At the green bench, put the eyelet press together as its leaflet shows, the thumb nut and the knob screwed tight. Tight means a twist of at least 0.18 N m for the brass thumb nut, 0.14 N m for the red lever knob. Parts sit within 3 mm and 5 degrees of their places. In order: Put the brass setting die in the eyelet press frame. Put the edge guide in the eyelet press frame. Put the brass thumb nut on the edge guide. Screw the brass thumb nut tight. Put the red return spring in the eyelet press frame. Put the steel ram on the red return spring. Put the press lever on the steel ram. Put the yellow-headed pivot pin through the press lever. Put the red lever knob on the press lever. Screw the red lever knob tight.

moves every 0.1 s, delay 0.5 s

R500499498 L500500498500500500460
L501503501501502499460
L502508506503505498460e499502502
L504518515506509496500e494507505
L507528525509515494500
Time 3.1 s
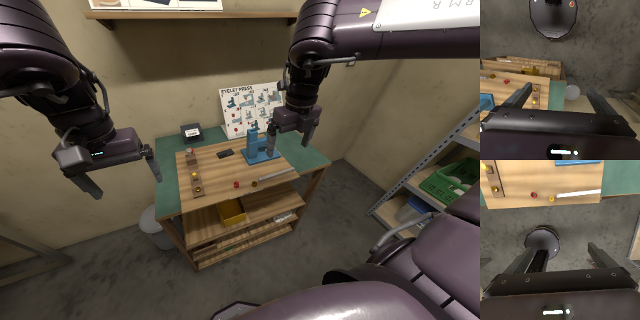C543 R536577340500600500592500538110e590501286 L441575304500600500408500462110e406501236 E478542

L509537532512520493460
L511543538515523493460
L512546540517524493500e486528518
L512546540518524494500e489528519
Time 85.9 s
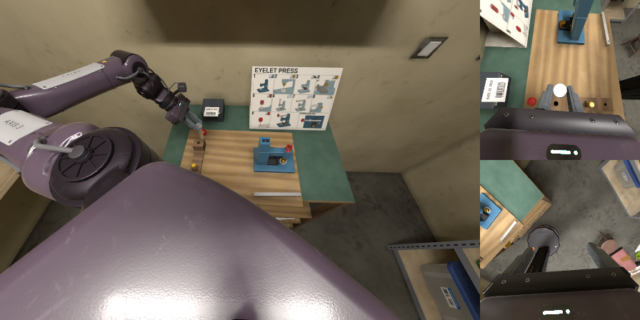C560 R617571252500600500577500436110e595495180 L462628362558581494490500401027e392554299 E540559

L555475485500509499500
L555474486500508499500
L555476486500508499500
L556482485500508499500
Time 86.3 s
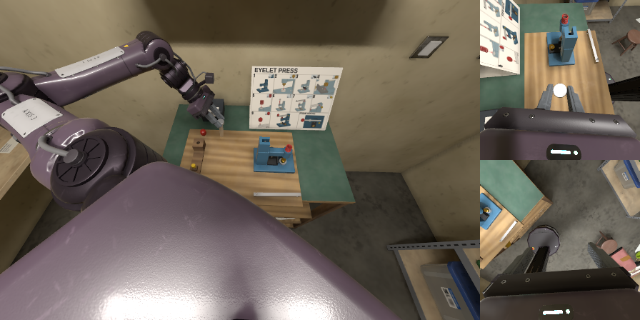C560 R617571252500600500577500436110e595495179 L486617356556582486477499403027e398554309 E540559

L557491484500508499500
L558502484500509499500e550489527
L556511485500508499500
L546517488501506499500
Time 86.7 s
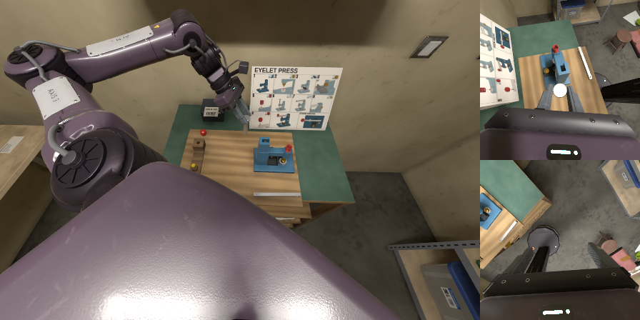C560 R617571252500600500577500436110e595495179 L511606350554582479465499406027e410550325 E540559

L534520491500505499500
L517519495
L503516499
L497508500
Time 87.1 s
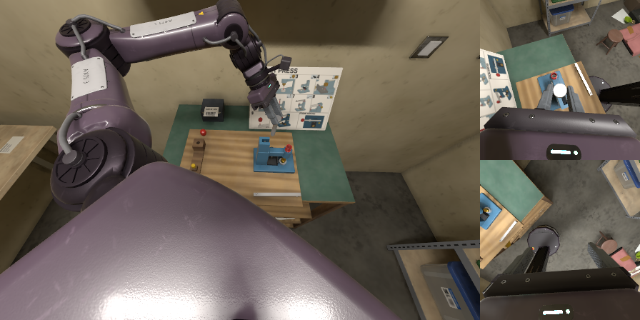C560 R617571252500600500577500436110e594495179 L537602344551581472452499412027e430545338 E540559

L497502500
hold
hold
hold
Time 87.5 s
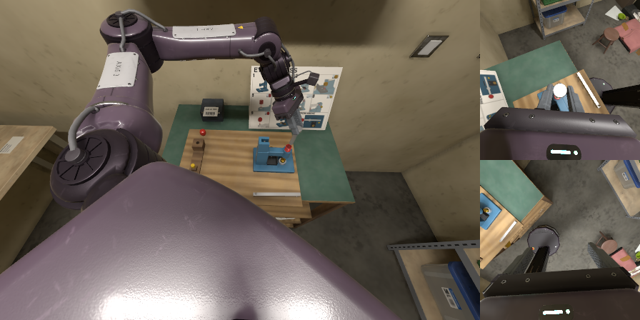C560 R616571252500600500577500436110e593495179 L552610340549581467446499416027e444545343 E540559

hold
L498499499
hold
hold
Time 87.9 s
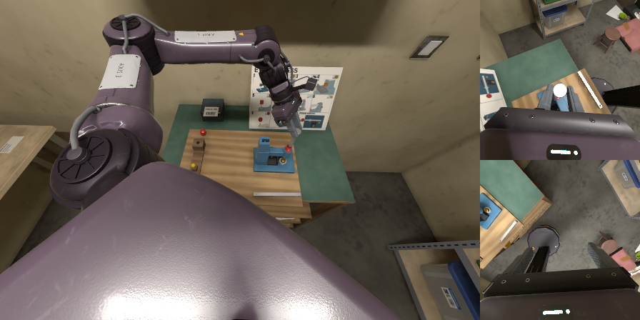C560 R617571252500600500577500436110e594495179 L552613340549581468446499416027e445546343 E540559

hold
L499499500
hold
L499500499
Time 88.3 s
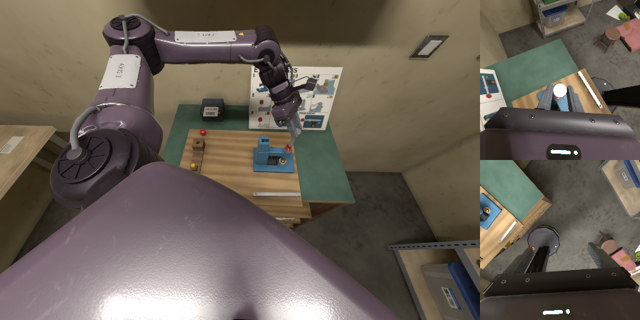C560 R617571252500600500577500436110e594495179 L552613340549581468446499416027e445546343 E540559

L498503499500500499500
L498510500
L498517500
L499524500
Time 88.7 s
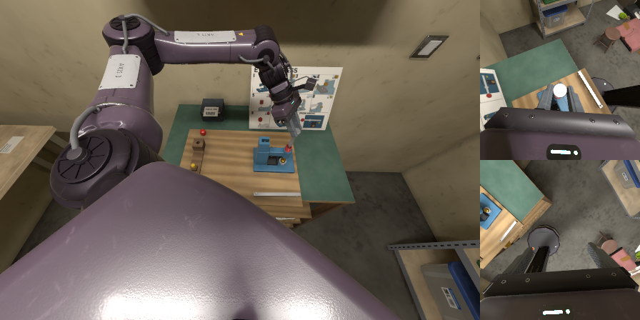C560 R617571252500600500577500436110e594495179 L552613340549581468446499416027e445546343 E540559

L499530499
L499531499
L499527499
L499519499
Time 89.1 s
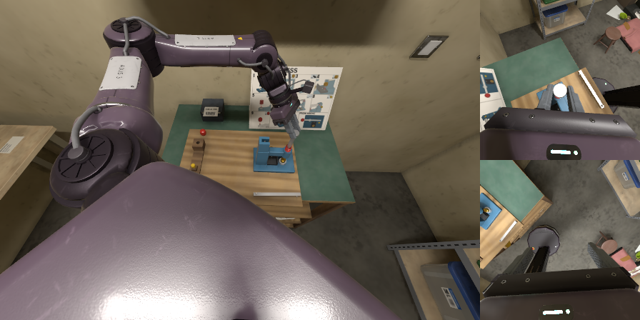C560 R617571252500600500577500436110e594495179 L552617341550581468446500416027e444547343 E540559

L499511499
L499505499
L499501499
hold
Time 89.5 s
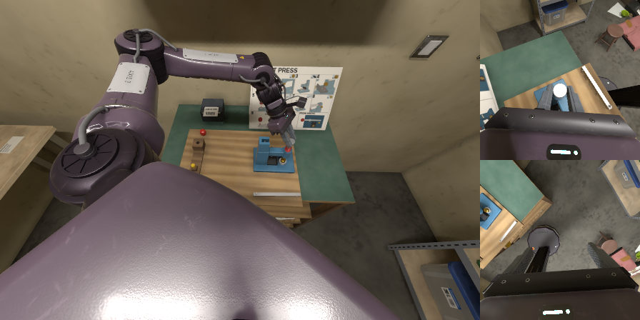C560 R617571252500600500577500436110e594495179 L551630341550581468446499416027e446552343 E540559

L499499499
hold
L499499499500500499517
hold
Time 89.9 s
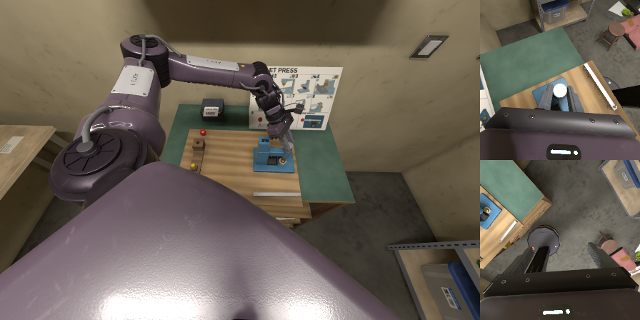C560 R617571252500600500577500436110e594495179 L551635341550581468446500416027e447555343 E540559

hold
hold
hold
hold
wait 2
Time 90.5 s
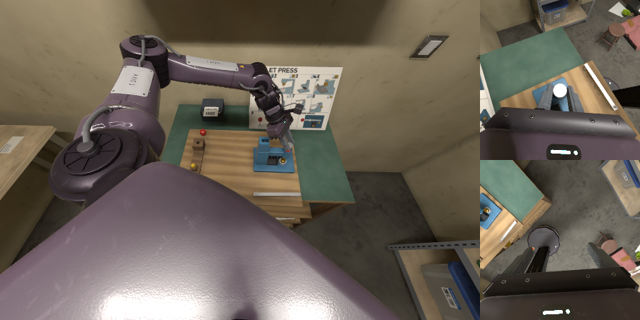C560 R617571252500600500577500436110e594495179 L551635341550580468446500416027e447555343 E540559

L499492499
L499484497501500502490
L497474488501497507500e504484502
L495470477501494514500
L491487464503490523500
L488511455505486530500
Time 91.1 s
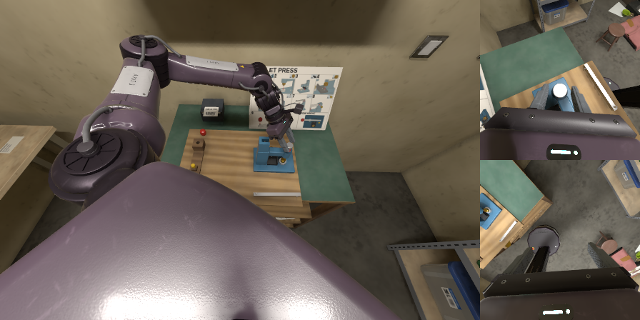C560 R617571252500600500577500436110e594495179 L551635341550580468446500416044e446555343 E540559

L487532455507484531500
L488543459508485529500e571501495
L488548460509485527500e578495486
L488547461511485526500e582495476
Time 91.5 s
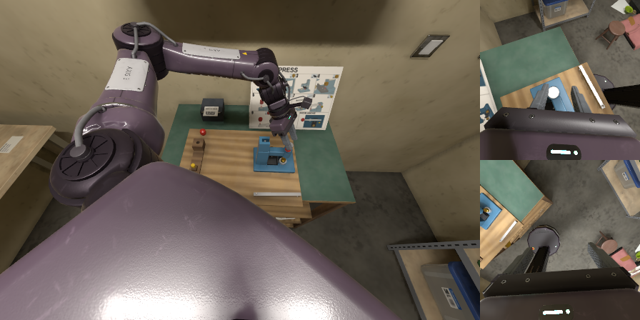C560 R617570252500600500577500436110e594495179 L550624336543586471450495413044e448548343 E540559

L488543467512487522500e574507469
L490538474510490516500e558513467
L494529485505494509500e536509477
L497519495
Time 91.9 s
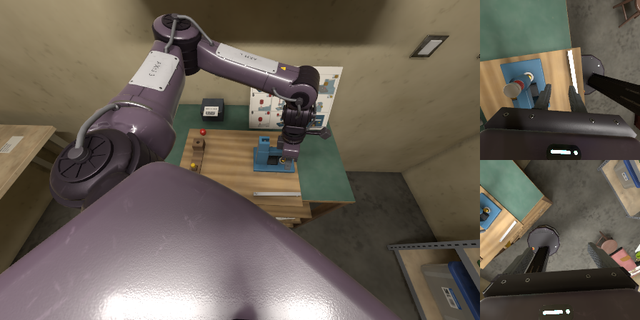C560 R617570252500600500577500436110e594495179 L545636318506599485475487404034e472546344 E540559

L498510500
L498503500500500499500
hold
L499499499
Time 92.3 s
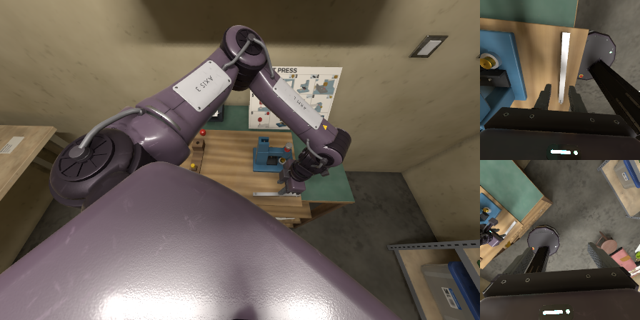C560 R616571252500600500577500436110e593495179 L541654305477597498496497400034e503548332 E540559

hold
L499502500
L498506500
L498512500
